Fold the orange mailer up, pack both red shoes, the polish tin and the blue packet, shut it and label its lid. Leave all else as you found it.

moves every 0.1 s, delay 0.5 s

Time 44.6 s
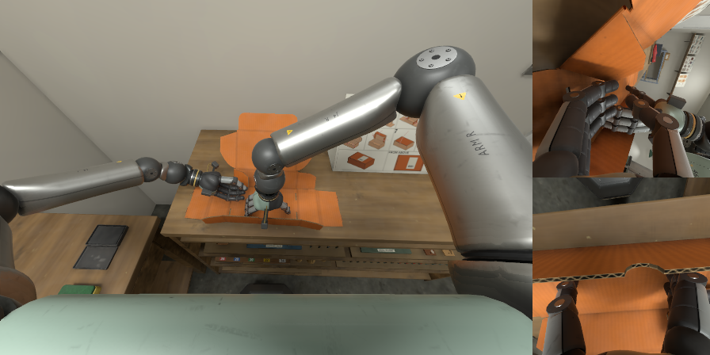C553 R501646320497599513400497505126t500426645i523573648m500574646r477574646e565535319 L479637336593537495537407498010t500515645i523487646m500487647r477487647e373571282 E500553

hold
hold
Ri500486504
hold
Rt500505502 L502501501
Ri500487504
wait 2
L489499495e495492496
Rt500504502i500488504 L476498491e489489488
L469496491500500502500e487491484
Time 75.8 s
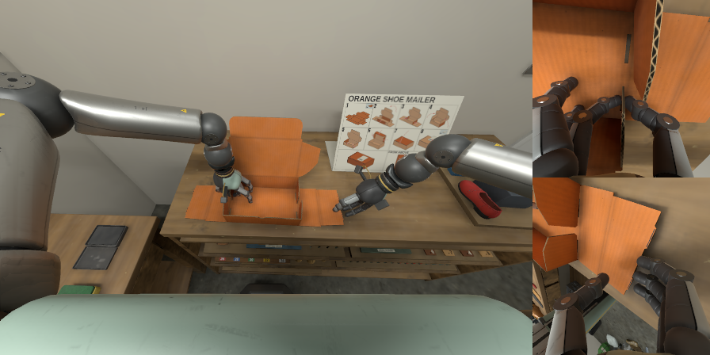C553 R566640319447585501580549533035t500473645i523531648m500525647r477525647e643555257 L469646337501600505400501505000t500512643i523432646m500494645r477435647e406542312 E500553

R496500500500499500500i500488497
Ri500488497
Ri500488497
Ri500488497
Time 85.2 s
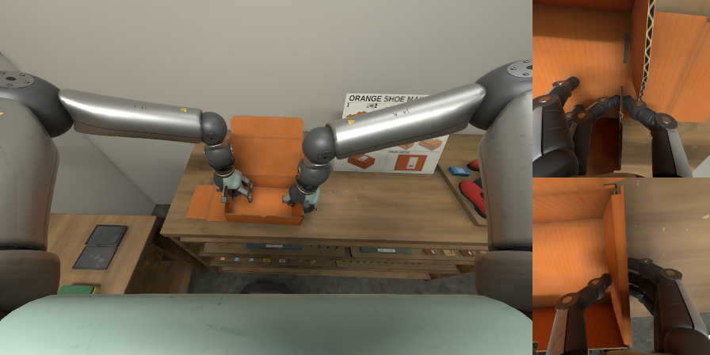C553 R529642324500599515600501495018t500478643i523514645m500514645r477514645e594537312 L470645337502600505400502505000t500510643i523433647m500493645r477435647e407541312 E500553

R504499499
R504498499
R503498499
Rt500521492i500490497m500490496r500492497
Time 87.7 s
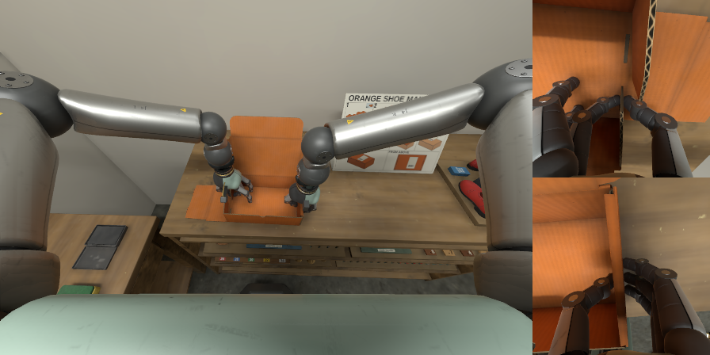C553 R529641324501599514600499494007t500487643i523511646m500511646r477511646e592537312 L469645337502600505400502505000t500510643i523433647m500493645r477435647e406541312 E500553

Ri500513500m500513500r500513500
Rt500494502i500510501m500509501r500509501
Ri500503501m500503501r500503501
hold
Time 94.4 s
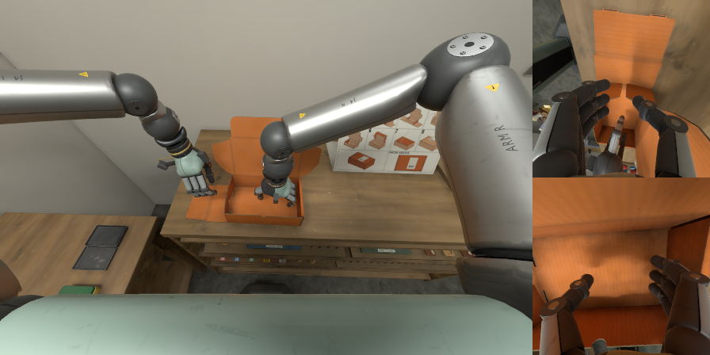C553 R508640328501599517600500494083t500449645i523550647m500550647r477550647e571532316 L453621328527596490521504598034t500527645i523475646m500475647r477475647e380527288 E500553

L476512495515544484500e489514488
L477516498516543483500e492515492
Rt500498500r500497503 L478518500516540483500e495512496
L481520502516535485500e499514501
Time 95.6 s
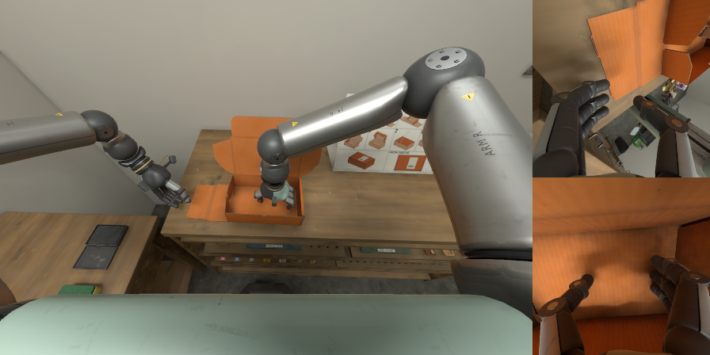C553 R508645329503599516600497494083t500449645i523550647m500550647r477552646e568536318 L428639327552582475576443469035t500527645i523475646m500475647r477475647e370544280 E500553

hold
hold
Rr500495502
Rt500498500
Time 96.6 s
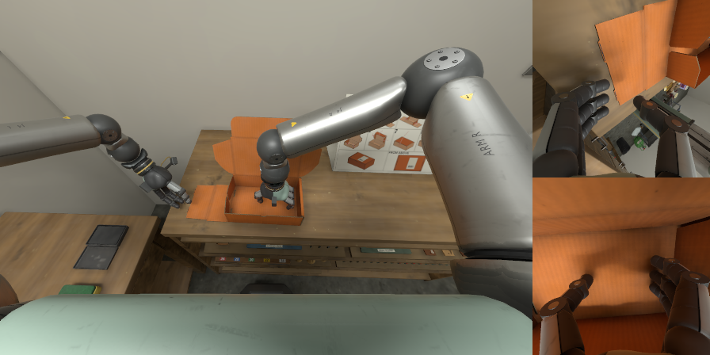C553 R508645330504599516600497494084t500448645i523550647m500550647r477550647e568536318 L427640327551582475577443469035t500527645i523475646m500475647r477475647e370544281 E500553

L506505502
L508503500i500497501
L509502499
L508502498i500496502m500497501
L507501498i500495502r500498501
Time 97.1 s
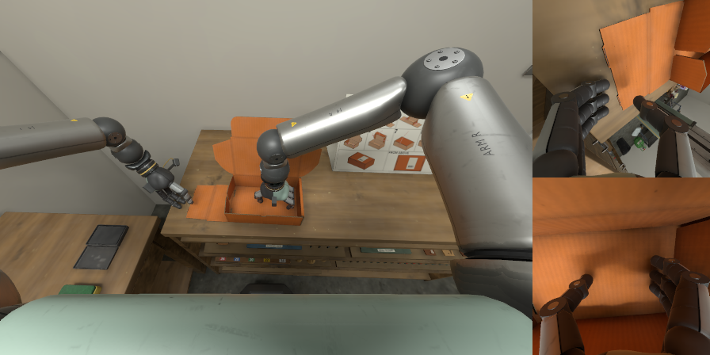C553 R508645330504599516600497494084t500448645i523550647m500550647r477550647e568536318 L428643329551582475576443469033t500527645i523477646m500476646r477475646e371545283 E500553

Rt500499500r500494502 L505498498i500495502m500496501
L505495499i500495502r500499500
Rt500499499 L504494499501501499500m500499500
L502493498504501499500m500501500
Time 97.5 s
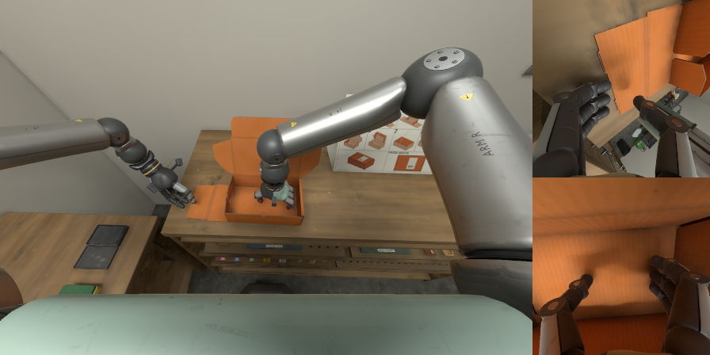C553 R508645330504599516600497494084t500448645i523550647m500550647r477550647e568536319 L430644329551583476577444469033t500527645i523477646m500476646r477476646e372545284 E500553

Rr500493502 L501494497509500499500i500502500
L502495496514500499500i500503499
L502498496517499499500i500504499
Rt500500501 L502500496518498499500i500503499
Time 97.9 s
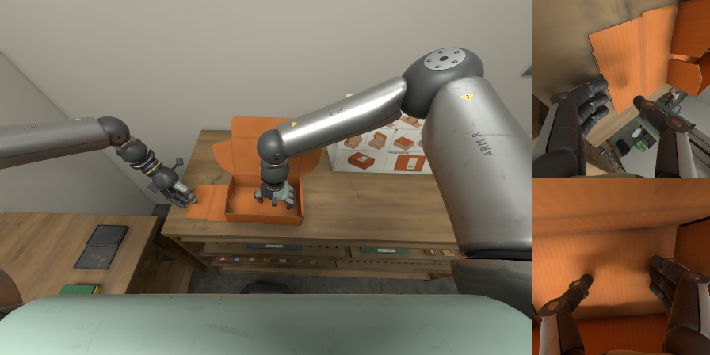C553 R508645329504599516600497494084t500448645i523550647m500550647r477551646e568536318 L431642329551583476577444469036t500527645i523470648m500473647r477474647e371545283 E500553

Rr500493503 L503502496517496498500
L503502497515495497500
L502501499509496498500
hold
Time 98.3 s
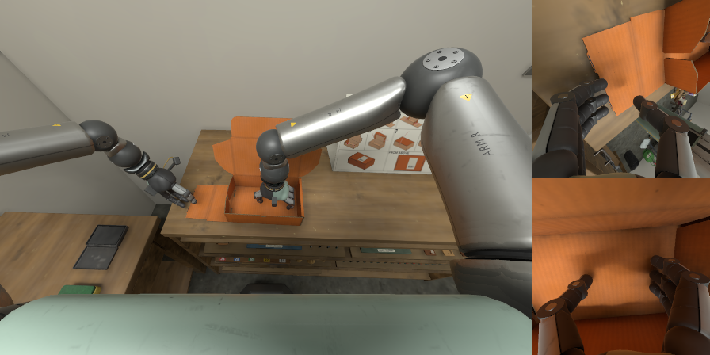C553 R508645329504599516600497494084t500448644i523550647m500550647r477550646e568536318 L432640328552585493576450459035t500527645i523473647m500474647r477474647e364546271 E500553

hold
Rt500500501 L501500500500500500500
L500499499499500500500
L495496501492502501500
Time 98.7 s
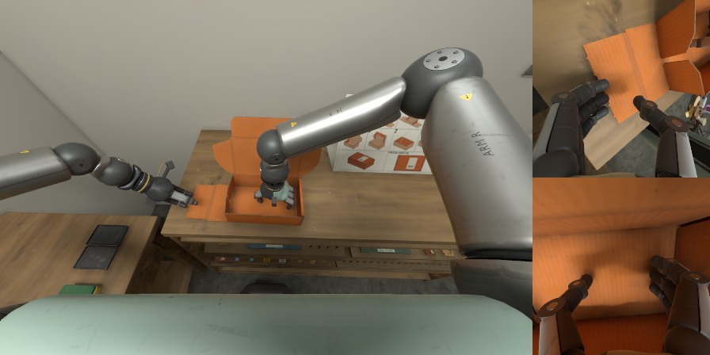C553 R508645330504599516600497494084t500448645i523550647m500550647r477551646e568536319 L433641327554583513577457454035t500527645i523474647m500474647r477474647e359551258 E500553

L491493503485504502500
L491495505480503502500
Rr500492502 L492497506478502502500
L496500505481503502500
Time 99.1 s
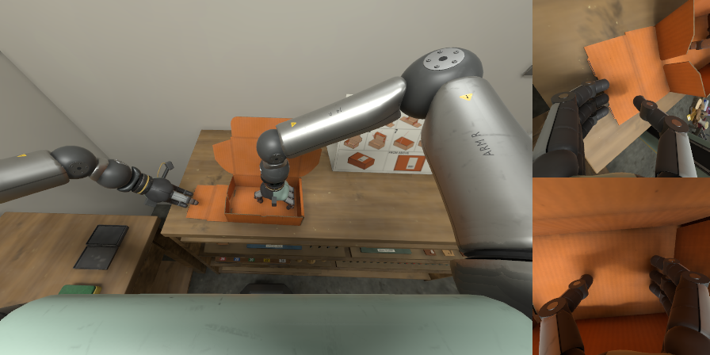C553 R508645330504599516600497494083t500448645i523550647m500550647r477551646e568536318 L432641327554583513577457454035t500527645i523474647m500474647r477474647e359551257 E500553

L500502503486503501500
L501501501492501501500
hold
Rt500500499r500492503
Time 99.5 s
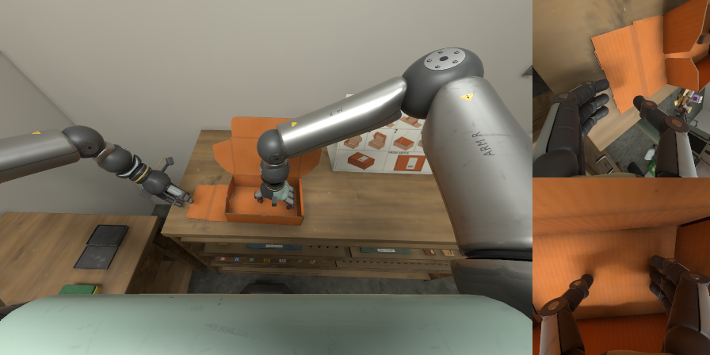C553 R508645330504599516600497494083t500448645i523550647m500550647r477551646e568536318 L428639328553584488577447464035t500527645i523474647m500474647r477474647e365546273 E500553

L501500500500500500500
hold
hold
Rr500491502 L504509499
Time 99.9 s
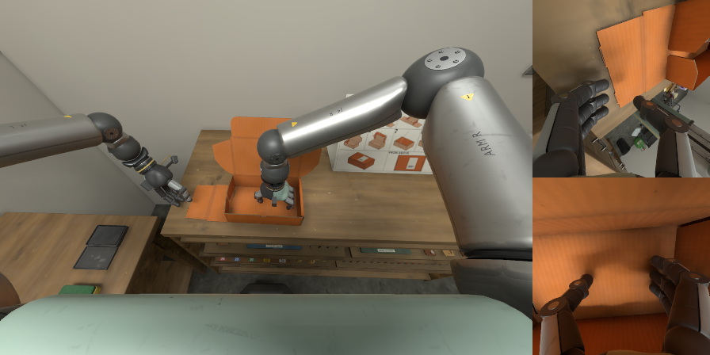C553 R508645329503599516600497494084t500448645i523550647m500550647r477551646e568536318 L427640329551582476577443469035t500527645i523474647m500474647r477474647e370545281 E500553

L506516498
Rt500501501 L506513498
Rt500501501 L506506499500501500500
L508505498
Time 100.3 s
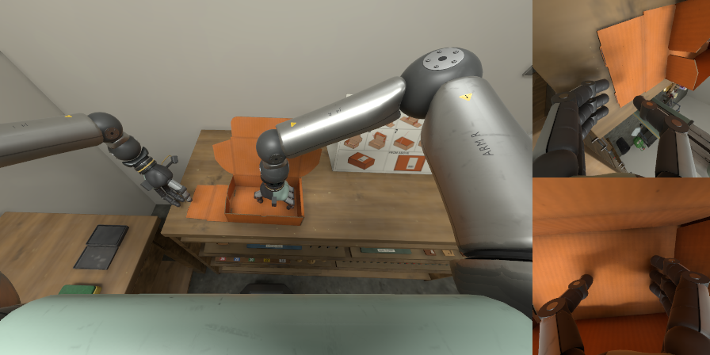C553 R508645329504599516600497494084t500448644i523550647m500550647r477551646e568536318 L428640329551582475576443469035t500527645i523474647m500474647r477474647e371545281 E500553

L510505498i500496501m500497501
L509504498i500495502m500496501
L509503498i500494502r500498501
L508500498m500496501r500498501
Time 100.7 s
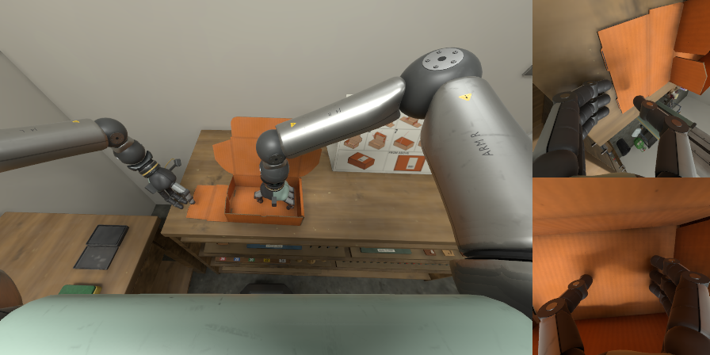C553 R508645330504599516600497494084t500448645i523550647m500550647r477550646e568536319 L429644329551583476577444469032t500527645i523478646m500477646r477476646e371547283 E500553

Rr500490503 L507497499m500496501
L506495499501501499500i500497502m500498500
L505494499504501499500i500500502m500501500r500501500
L503494498509501498500
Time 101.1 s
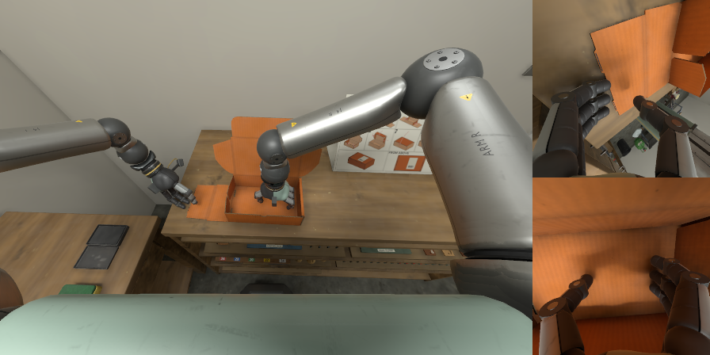C553 R508645330504599516600497494083t500448645i523550647m500550647r477551646e569536319 L431643329550583476577444469034t500527645i523475645m500476646r477475646e372547283 E500553

Rr500490502 L503495497514501498500i500506500
L504497496517500498500i500508499
L504499497518499498500i500509499
L505501498518497497500i500510498
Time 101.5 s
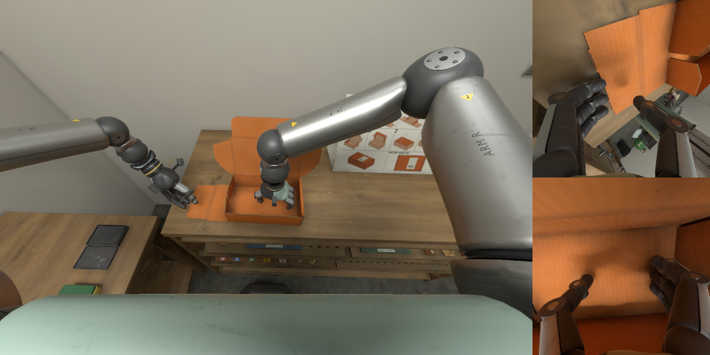C553 R508645330504599516600497494083t500448645i523550647m500550647r477551647e568536318 L432642328550584478577445468037t500527645i523468648m500473647r477474647e370546281 E500553

L505502498516495497500i500511498
Rr500489502 L505501499511497497500i500512497
Li500512497
Li500512497r500499500
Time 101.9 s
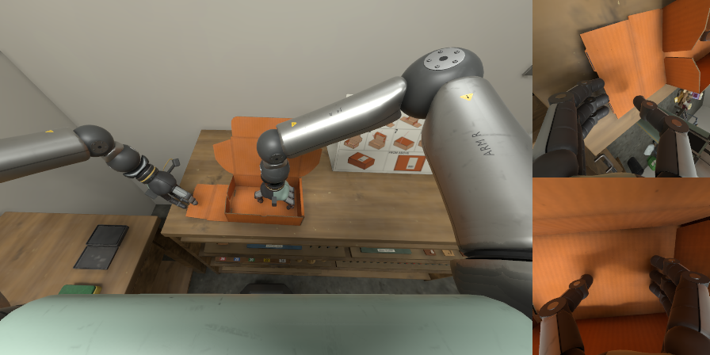C553 R508645330504599516600497494084t500448645i523550647m500550647r477551647e568536319 L433641327552585498577452457035t500527645i523468648m500474647r477475647e363549267 E500553

Li500512497
L505499500500500499500t500502500i500510498m500499500r500497500
L507499500501492496500t500504500i500507498m500497500r500495500
Rt500501501 L508500500502484492500
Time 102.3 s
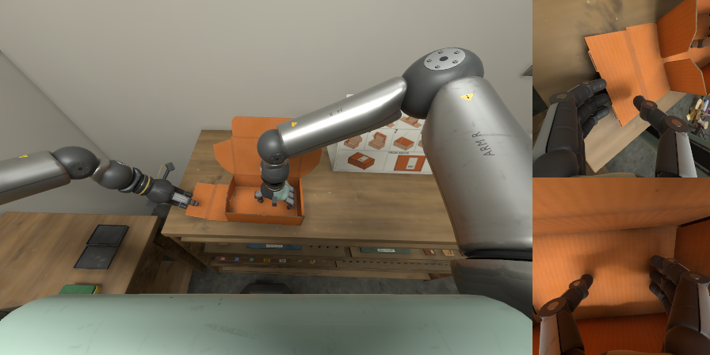C553 R509645330504599516600497494084t500448645i523550647m500550647r477551646e569536319 L433642327554583514578457454035t500527645i523471647m500474647r477475647e359552257 E500553

L508500500501481490500
L507500501500481489500t500501500r500496501
Rt500501500 L506500502499481489500i500504500
L504500502498481490500r500496501
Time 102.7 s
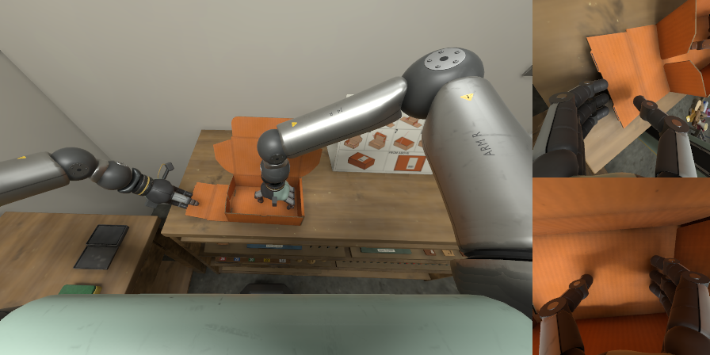C553 R508645330504599516600497494084t500448645i523550647m500550647r477551646e569536318 L433641327555582518580456459037t500528645i523473646m500473647r477474646e358553255 E500553

Rr500489502 L501501503497481491500r500495501
L499502503495483492500i500502501
Rt500502500r500489502 L500503504490490493500i500499501
L502505505486497495500i500495501r500494501
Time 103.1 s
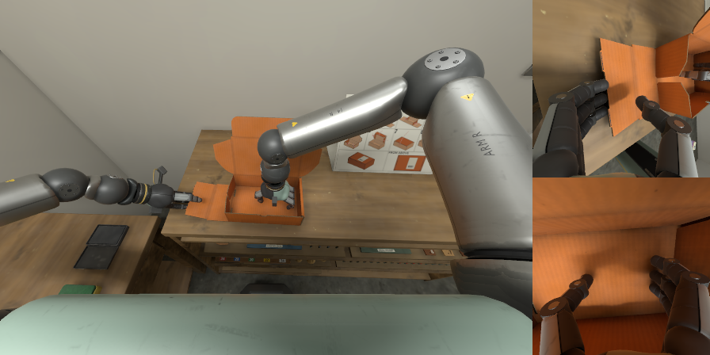C553 R508645330504599516600497494084t500448645i523550647m500550647r477550646e569536319 L435641328558573535581444482042t500531645i523474645m500471647r477473646e357556245 E500553

L506505504484504495500
L510505502485509494500i500496500r500493502
L514504498488513494500r500492502
L516501495490517495500i500499500
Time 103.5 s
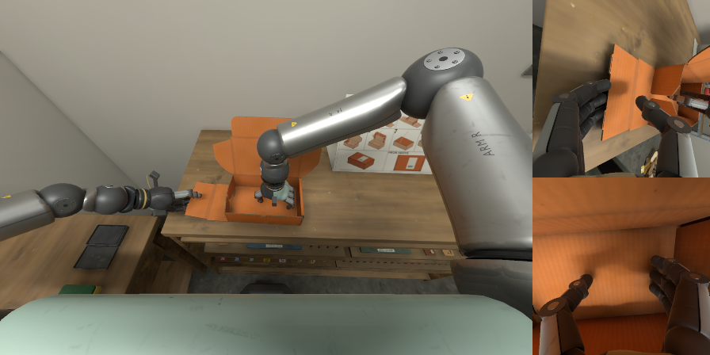C553 R508645330504599516600497494084t500448645i523550647m500550647r477550646e568536319 L434641330558570541575435506042t500531645i523476646m500471647r477473646e356556243 E500553

L514491496494517498500r500492502
L512478500498514499500m500499500
R502512498t500502500 L513468501500508497500
L515465500501503493500r500503499
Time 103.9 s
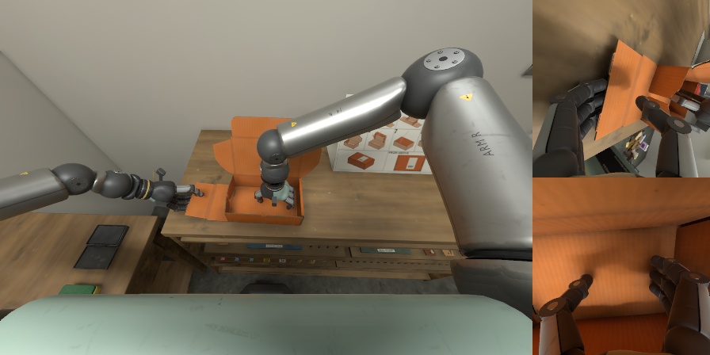C553 R508645330504599516600497494084t500448645i523550647m500550647r477550646e568536319 L437642330567572519572431512041t500531645i523472647m500472647r477473646e359555256 E500553

Rr500488503 L517465499501501487500r500505499
L520466499500500482500r500505499
L524471498500500479500i500501500m500502500
Rt500503501 L526476498500500478500r500503500
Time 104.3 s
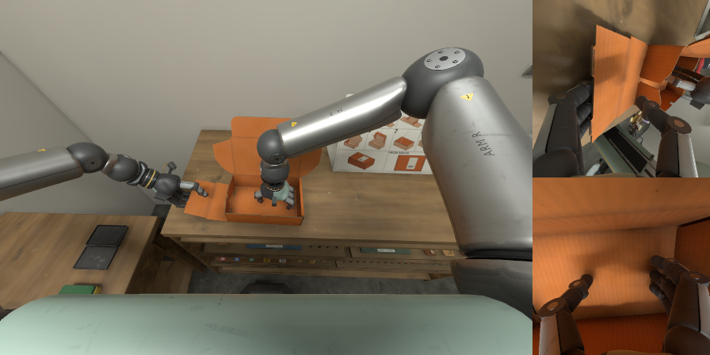C553 R508645329504599516600497494084t500448645i523550647m500550647r477550646e568536318 L443634329571570501570429501043t500531645i523470647m500470647r477465648e361552264 E500553

L527481498500500477500m500503499r500504499
Rr500488502 L527486498500500476500m500502499e502512507
L525493499500499478500m500501500r500504499e504512510
L522499499500499481500m500499501
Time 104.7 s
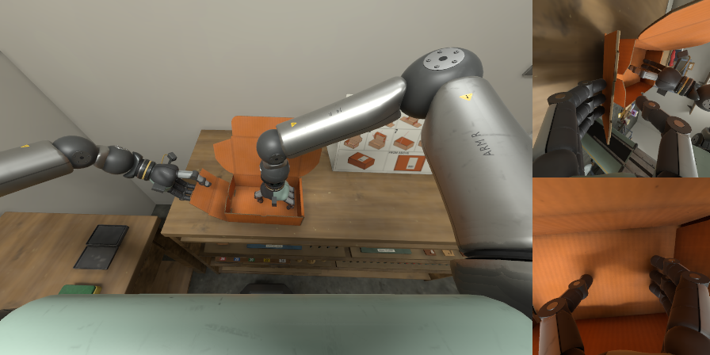C553 R508645330504599516600497494084t500448645i523550647m500550647r477550647e568536318 L451620328586552501552414500043t500531645i523471647m500470647r477468647e360553260 E500553

Rt500503500 L517505498500500487500
L511509498500500493500m500499500r500502500
L503513500501499499500
L497518500500499503500r500499501
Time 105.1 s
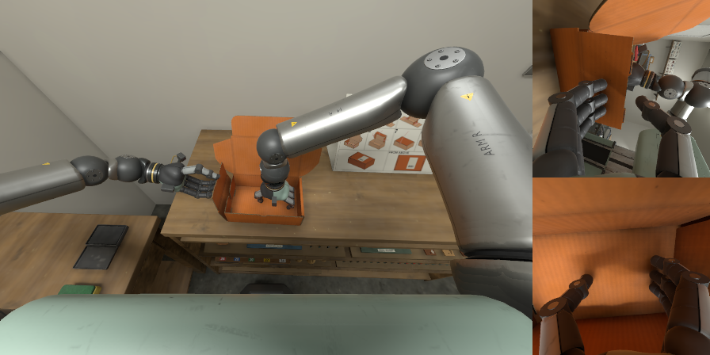C553 R508645330504599516600497494084t500448645i523550647m500550647r477550647e568536318 L462612328598520501520402500041t500531645i523471647m500472646r477471646e361558262 E500553

L496519500500500507500r500497501
L499518500500500511500m500498500r500495501
L502518500500500514500r500494501
Rt500503500 L505517500500500516500r500492502
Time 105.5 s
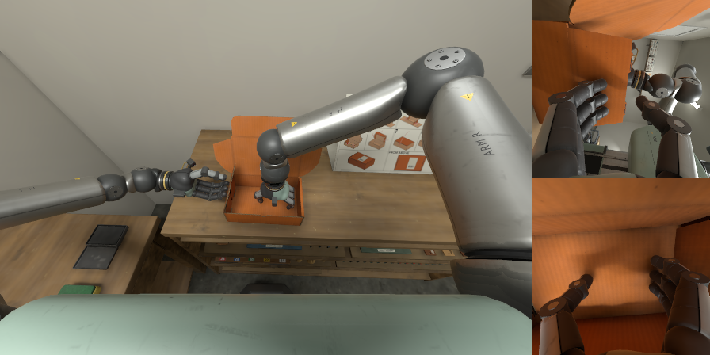C553 R508645330504599516600497494084t500448645i523550647m500550647r477550647e568536318 L467616327600509501509400500040t500531645i523471647m500473646r477475646e363563266 E500553

L507514500501502518500r500492502
L509509501502503519500
L509505500503504520500r500499500
L508502499503504520500r500501500
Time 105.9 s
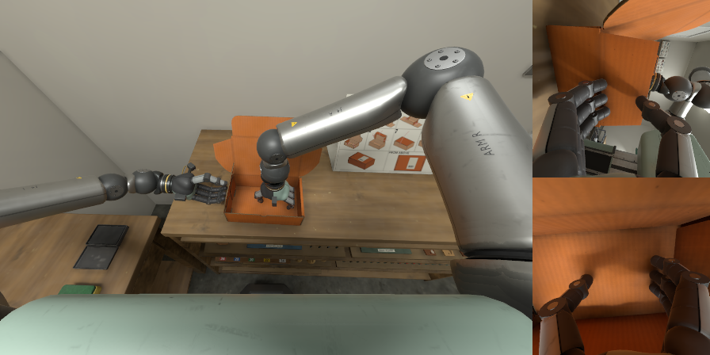C553 R508645330504599516600497494083t500448645i523550647m500550647r477550647e568536318 L465624328597523501523403500042t500531645i523471647m500471646r477476645e363561267 E500553

Rt500504501 L508501499503503521500t500498500r500502500
L507501498503501521500t500497500e510480517
L507501498504499521500
L506501498504499521500
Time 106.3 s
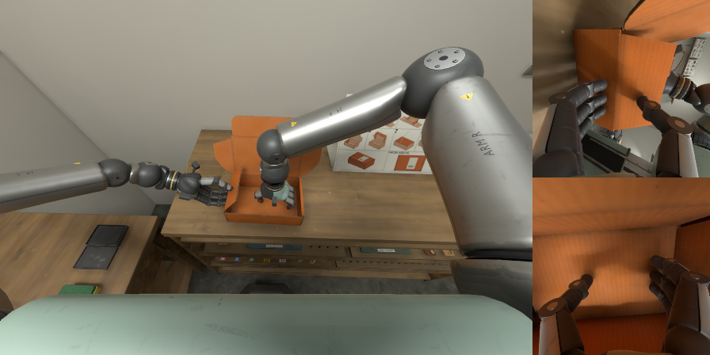C553 R508645330504599516600497494084t500448645i523550647m500550647r477550647e568536318 L467629328588547499547412496044t500532645i523471647m500471646r477469647e365556272 E500553

L506502499504499521500
L506504499503499520500
L507505499503498520500
L507506500504498521500
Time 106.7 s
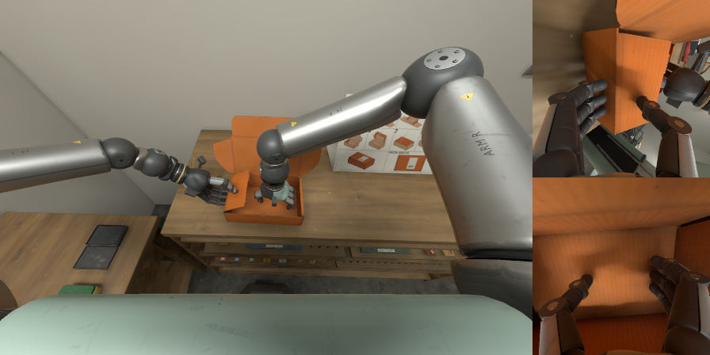C553 R508645330504599516600497494084t500448645i523550647m500550647r477550647e568536318 L469630327571570500570429492042t500531645i523471647m500471646r477471647e368548278 E500553

Rt500504500 L506509500504498520500t500501500
L505510500504499519500e539482532
L503506500502499512500
Rr500488501 L501502500t500501500
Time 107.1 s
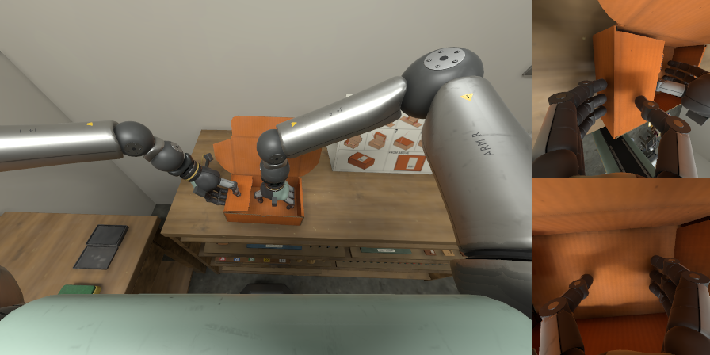C553 R508645330504599516600497494083t500448645i523550647m500550647r477550647e568536318 L471632327548588505588453491041t500529645i523471647m500471646r477471647e376541289 E500553

Lt500501500
Lt500501500
Rr500488502 L501502500500500502500i500502500m500501500r500503500
L502507500501499507500i500505500m500504500r500506500
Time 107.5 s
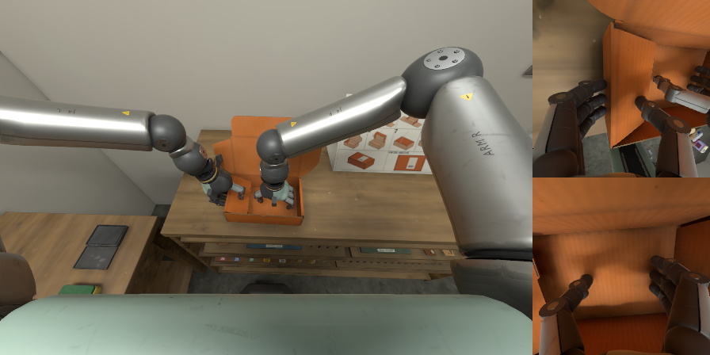C553 R508645329504599516600497494083t500448645i523550647m500550647r477550646e567536318 L472635327526596510596475491041t500530645i523471647m500471646r477471647e389535300 E500553

L504512500503499513500i500505500
L504514500502498516500i500501500m500504501r500501500
L503513500501498516500i500501499m500499500r500502499
Rr500487503 L500510500501499510500t500490498i500506498m500504499r500506498
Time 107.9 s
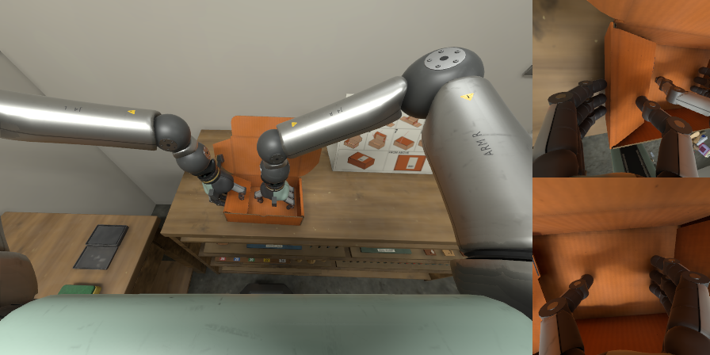C553 R508645330504599516600497494083t500449645i523550647m500550647r477550646e568536318 L472635327524596511597476492042t500531645i523471647m500471646r477471647e390534301 E500553

Rt500503501 L498506500t500481495i500511497m500509497r500512497
L496503500t500475491i500514496m500513496r500515496
L497501500t500479492i500512497
L499500500t500484494i500514497m500512497r500514496
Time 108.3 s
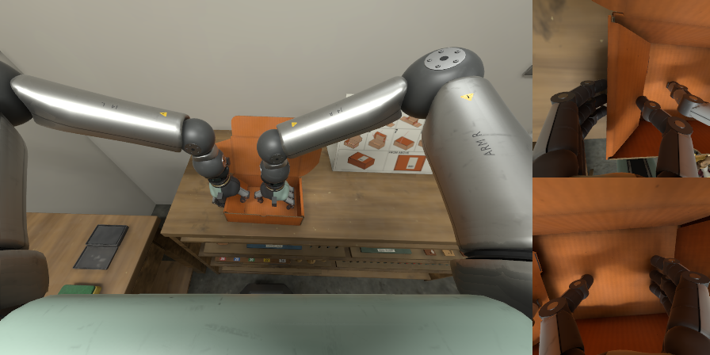C553 R508645330504599516600497494083t500449645i523550647m500550647r477551646e568536318 L472640327507599513600494494040t500531645i523473647m500473647r477473647e402533308 E500553

Rt500502500 L499499500i500513497m500511497r500514496
L498500500t500486495i500513497m500511498r500513497
Rt500501500 L497502500t500484495
L497505500t500483494
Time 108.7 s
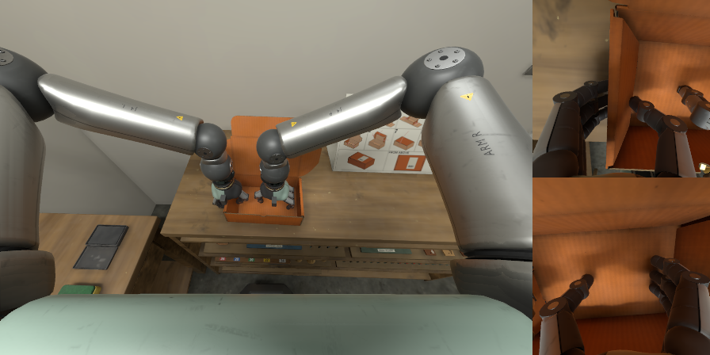C553 R508645329504599516600497494082t500450645i523550647m500550647r477550646e568536318 L471642327501599514600500494019t500517641i523480645m500480644r477481645e408533311 E500553

L497508500
L497510500
L496511500t500481492i500510497
Rr500489502
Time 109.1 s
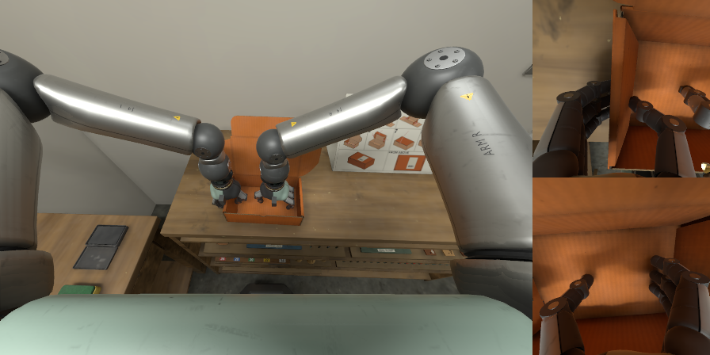C553 R508645329504599516600497494083t500449645i523550647m500550647r477550647e567536318 L470642327501599514600500494018t500519642i523483645m500483645r477483645e407533310 E500553

hold
Rr500490502 L496508500
L496505500
L496502500
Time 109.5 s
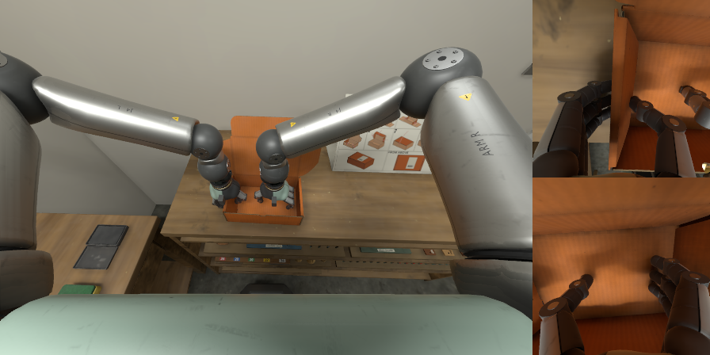C553 R508645330504599516600497494083t500448645i523550647m500550647r477549647e567536319 L470642328502599515600499494018t500519642i523483645m500483645r477484645e406533311 E500553

L497499500
Rr500491503 L497499500
L497499500
hold
Rr500491502
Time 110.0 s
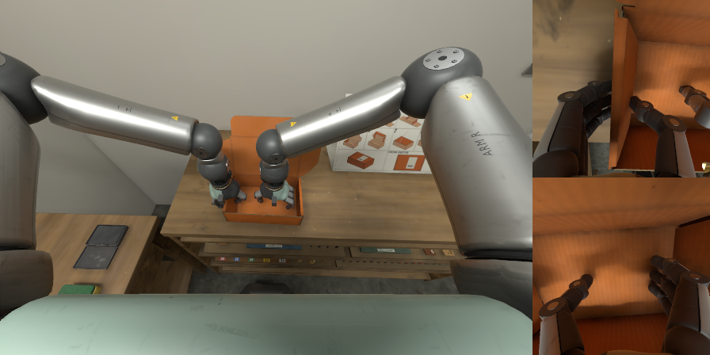C553 R508645330504599516600497495084t500448645i523550647m500550647r477549646e567536319 L469642328502599514600499494018t500519642i523484645m500484645r477484645e406533310 E500553

Rr500492502
hold
hold
L497504500
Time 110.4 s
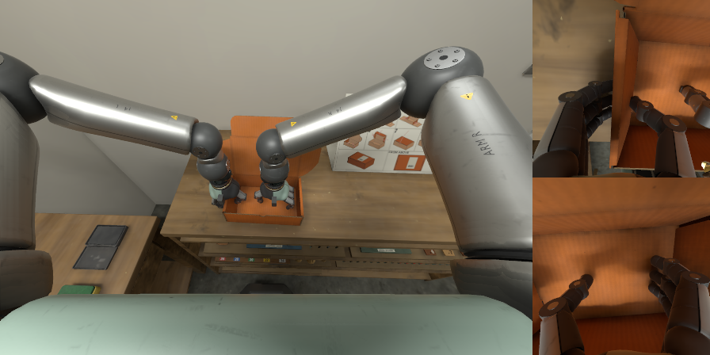C553 R508645329504599516600497494083t500448645i523550647m500550647r477549647e567536318 L469641327502599514600499494018t500520643i523484645m500484645r477484646e406533310 E500553

L497508500e504502502
Rr500493502 L497510500
L497511500
L497508500
L496505500
L496502500
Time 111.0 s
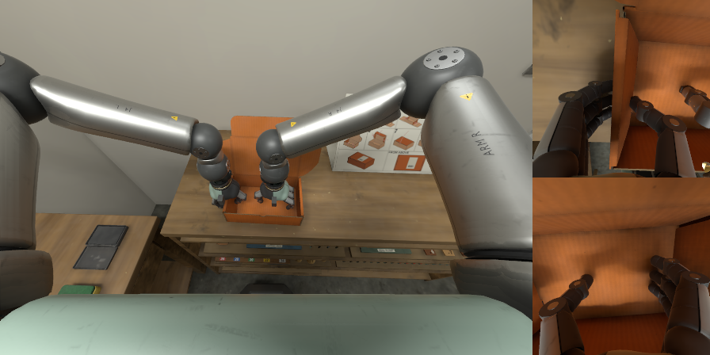C553 R508645330504599516600497494083t500448645i523550647m500550647r477549647e567536319 L470642328502599514600499494018t500519642i523484645m500484645r477484645e406533310 E500553

L497500500
Rt500501500r500493503 L497499500
Rr500494503 L497499500
hold
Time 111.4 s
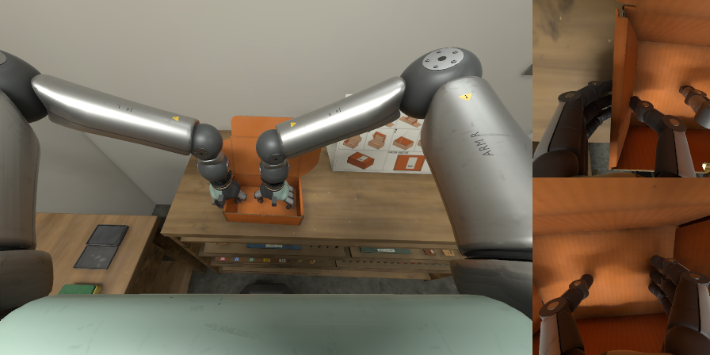C553 R508645330504599516600497495083t500449645i523550647m500550647r477549646e567536319 L470642328502599514600499494018t500519642i523484645m500484645r477484645e406532310 E500553

hold
hold
L497504500
Rt500500501 L497508500
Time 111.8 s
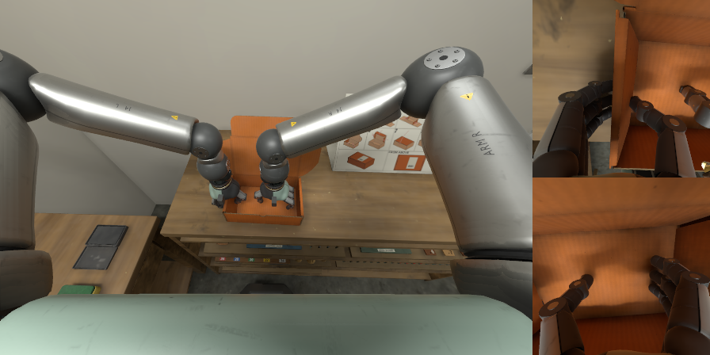C553 R508645329504599516600497495083t500449645i523550647m500550647r477550646e567536318 L469641327502599514600499494018t500520642i523484645m500484645r477484646e406532310 E500553

Rr500494502 L497510500
L497511500
L497508500
Rr500495502 L497505500
L497502500
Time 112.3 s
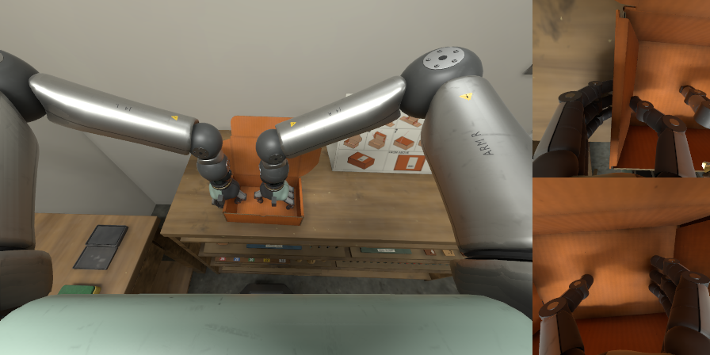C553 R508645329504599516600497494083t500449645i523550647m500550647r477550647e567536318 L470642327502599514600499494018t500519642i523484645m500484645r477484645e406533310 E500553

Rt500499500 L497500500
L497499500
L497499500
hold
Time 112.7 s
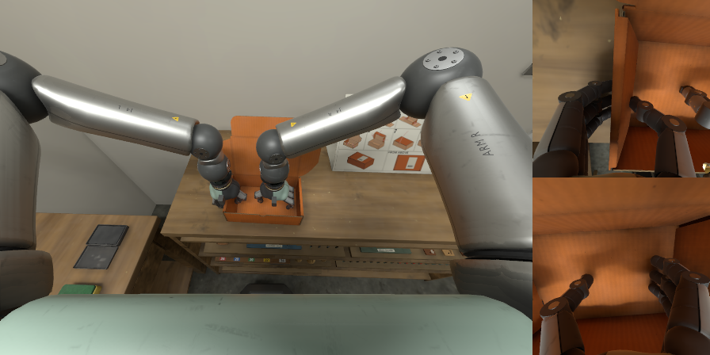C553 R508645330504599516600497495083t500449645i523550647m500550647r477549646e567536319 L470642328502599514600499494018t500519642i523484645m500484645r477484645e406533311 E500553

hold
Rt500499499r500496502
L498499500
hold
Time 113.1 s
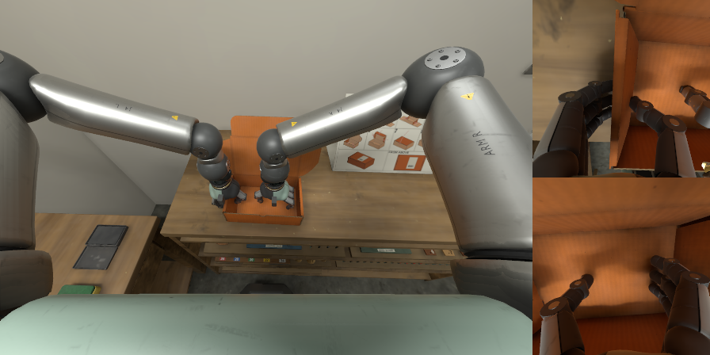C553 R508645329504599516600497495083t500449645i523550647m500550647r477549646e567536318 L469641327502599514600499494018t500519642i523484645m500484645r477484646e406532310 E500553

hold
Rt500498500 Lt500481492i500510497m500509497r500511496
Rr500496503
hold
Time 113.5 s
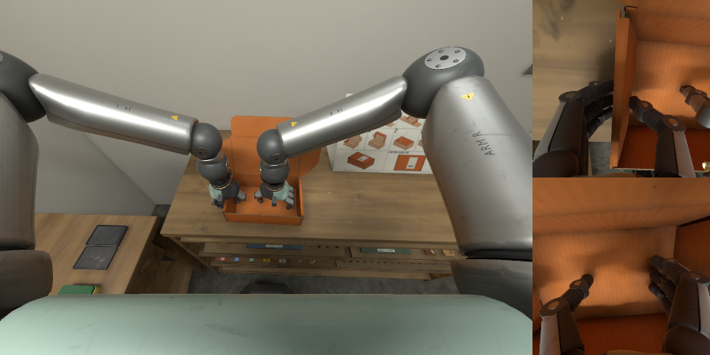C553 R508645329504599516600497495083t500449645i523550647m500550647r477550646e567536318 L469642327501599514600499494016t500518642i523485645m500485645r477485645e406532310 E500553

Rt500498501
Lt500481492i500511496m500509497r500511496
hold
hold
